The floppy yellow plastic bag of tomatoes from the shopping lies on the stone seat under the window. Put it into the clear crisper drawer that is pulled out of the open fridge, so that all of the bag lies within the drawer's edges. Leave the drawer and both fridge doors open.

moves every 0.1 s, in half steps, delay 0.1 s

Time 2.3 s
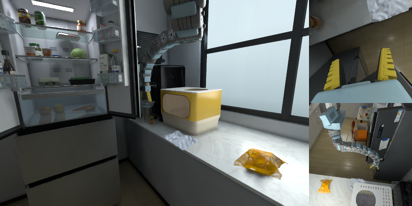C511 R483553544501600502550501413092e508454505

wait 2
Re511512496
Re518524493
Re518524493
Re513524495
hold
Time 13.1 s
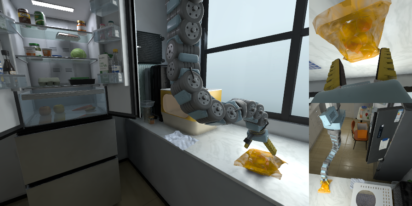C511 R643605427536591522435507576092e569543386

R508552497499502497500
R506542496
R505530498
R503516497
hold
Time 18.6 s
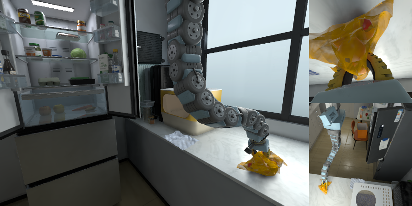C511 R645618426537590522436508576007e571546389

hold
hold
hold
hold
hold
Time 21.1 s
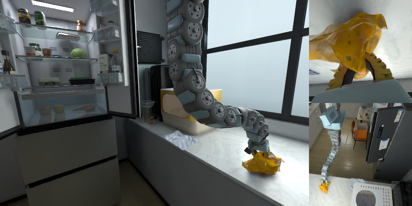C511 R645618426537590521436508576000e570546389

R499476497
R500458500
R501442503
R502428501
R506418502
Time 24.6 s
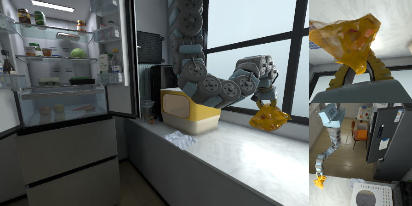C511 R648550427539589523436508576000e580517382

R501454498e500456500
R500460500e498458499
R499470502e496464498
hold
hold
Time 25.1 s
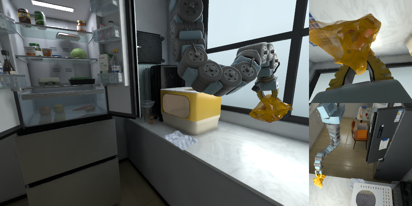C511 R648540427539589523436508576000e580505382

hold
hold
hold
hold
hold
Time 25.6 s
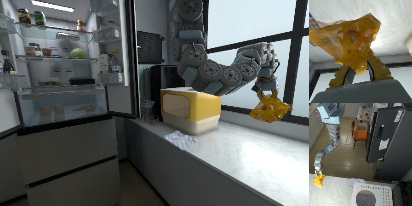C511 R647540427539589523436508576000e580505382

hold
hold
hold
hold
hold
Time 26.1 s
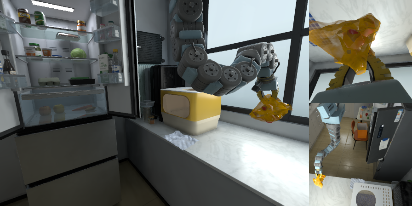C511 R647540427539589523436508576000e580505382

hold
hold
hold
hold
hold
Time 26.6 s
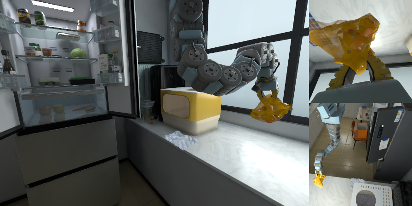C511 R647540427539589523436508576000e580505382

hold
hold
hold
hold
hold
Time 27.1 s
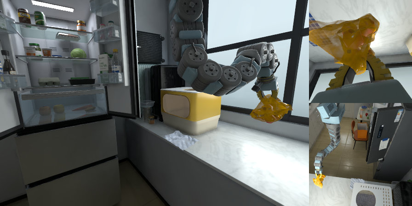C511 R647540427539589523436508576000e580505382

hold
hold
hold
hold
hold
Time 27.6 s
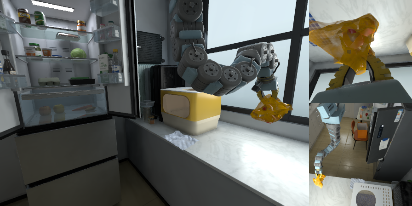C511 R647540427539589523436508576000e580505382

hold
hold
B498500502
B493500506
B486500511
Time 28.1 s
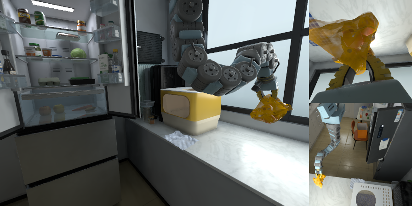C511 R647540427539589523436508576000e580505382

B479500516
B473500521
B468501525
B462502529
B456503534
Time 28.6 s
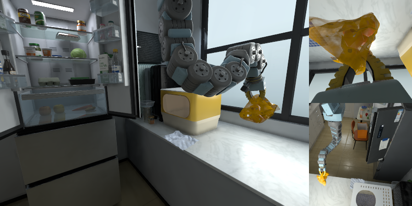C511 R631540430537589526430508571000e570505380

B452505537
B447507540
B443508543
B439511546
B437514549
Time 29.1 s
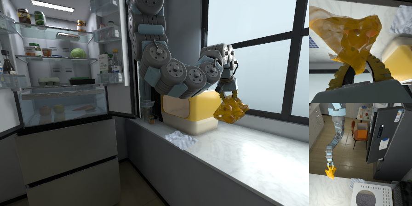C511 R601540433533589531421508561000e545505374

B435517550
B433520551
B433523552
B434526552
B435528552
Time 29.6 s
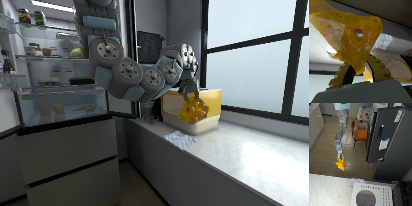C511 R547540435526589537410508543000e509505367

B437530552
B440532550
B444534548
B448534546
B452533544
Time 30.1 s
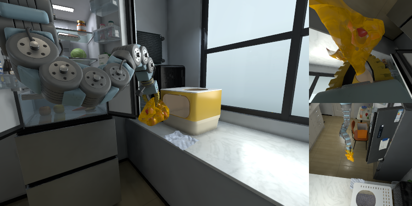C511 R495540432518589541403508525000e470505357

B456532541
B461531538
B467529534
R501496502 B472526530
B476522526
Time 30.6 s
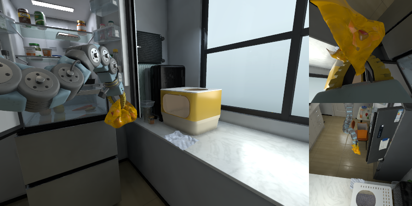C511 R453540428512589543401508510000e439505349

B480519522
B486515517
B490511512
B494506507
hold
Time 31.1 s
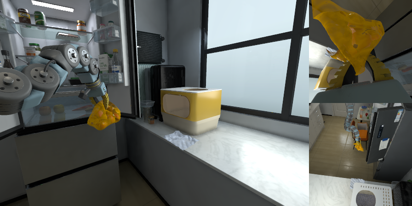C511 R435540425509589544400508504000e424505345

hold
hold
hold
hold
hold
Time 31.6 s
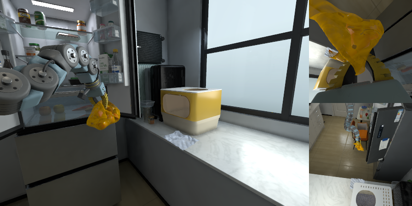C511 R434540425509589544400508503000e423505345

hold
hold
hold
hold
hold
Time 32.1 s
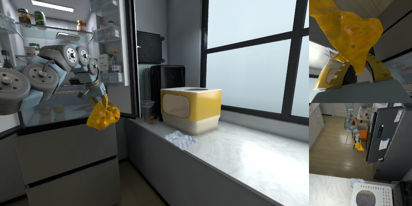C511 R434540425509589544400508503000e423505345

hold
hold
hold
hold
hold
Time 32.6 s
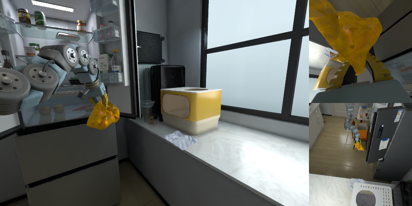C511 R434540425509589544400508503000e423505345

hold
hold
hold
hold
hold
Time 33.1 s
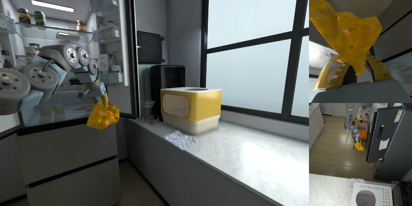C511 R434540425508589544400508503000e423505345

hold
hold
hold
hold
hold
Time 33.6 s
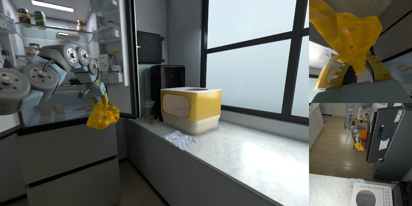C511 R434540425508589544400508503000e423505345

hold
hold
hold
hold
hold
hold
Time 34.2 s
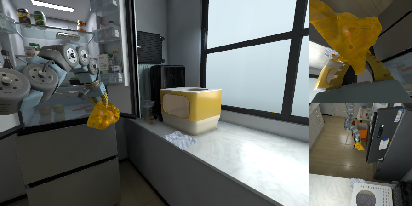C511 R434540425508589544400508503000e423505345

hold
hold
hold
hold
hold
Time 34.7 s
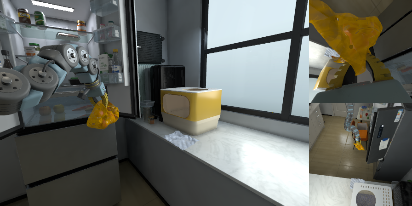C511 R434540425509589544400508503000e423505345

hold
hold
hold
hold
hold
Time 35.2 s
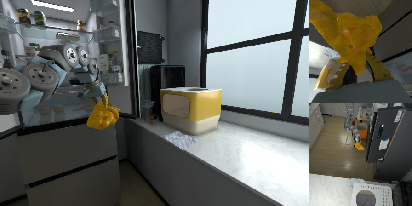C511 R434540425509589544400508503000e423505345

hold
hold
hold
hold
hold
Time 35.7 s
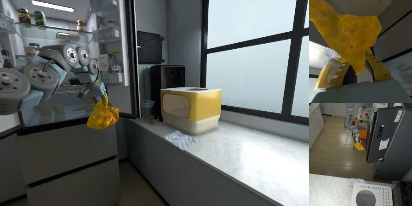C511 R434540425508589544400508503000e423505345

hold
hold
hold
hold
hold
